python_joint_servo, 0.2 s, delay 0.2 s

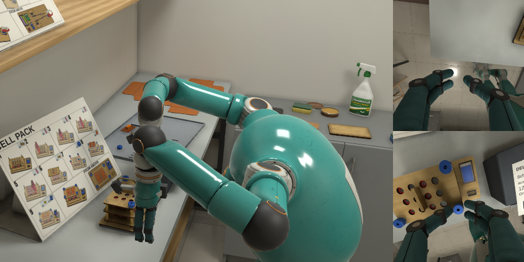R joints 125 38 -69 103 103 -96 -150, 410 36 102, 1 0 -100, -43 -90 -1, 20, tips 0 -19 145, 12 18 147, -12 18 146. L joints 126 115 -74 120 -64 104 -58, 361 392 171, 0 0 -100, -8 -100 0, 17, tips 0 18 145, 12 -17 146, -12 -17 147. Torso joints 382. Base. Camera 229 1321 858, 3 -91 -41, -100 -6 6
right.servo_j([2.180, 0.657, -1.203, 1.798, 1.800, -1.671, -2.622])
right.gripper.move(0.020)
right.move_thumb(0.000, -0.019, 0.145)
right.move_index(0.012, 0.018, 0.147)
right.move_middle(-0.012, 0.018, 0.146)
left.servo_j([2.194, 1.999, -1.290, 2.090, -1.116, 1.817, -1.012])
left.gripper.move(0.017)
left.move_thumb(0.000, 0.018, 0.145)
left.move_index(0.012, -0.017, 0.146)
left.move_middle(-0.012, -0.017, 0.147)
torso.move(0.382)
base.move(0.000, 0.000, 0.000)

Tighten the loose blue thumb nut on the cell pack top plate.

right.servo_j([2.181, 0.656, -1.209, 1.797, 1.800, -1.665, -2.531])
right.gripper.move(0.013)
right.move_index(0.012, 0.011, 0.147)
right.move_middle(-0.012, 0.011, 0.146)
left.gripper.move(0.018)
left.move_middle(-0.012, -0.016, 0.147)
